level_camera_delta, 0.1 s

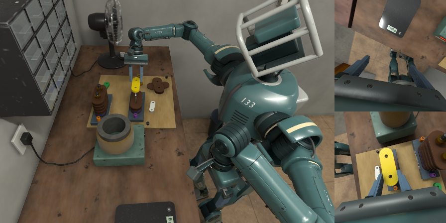R -111 669 849, 1 88 -47, -100 -1 -4, 37. L 158 569 274, 0 100 1, -30 -1 95, 110. Base. Camera 1747, 5 72 69, 100 -6 0

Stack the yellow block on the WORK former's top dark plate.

R500518499501500500490 L500500500 B500500500
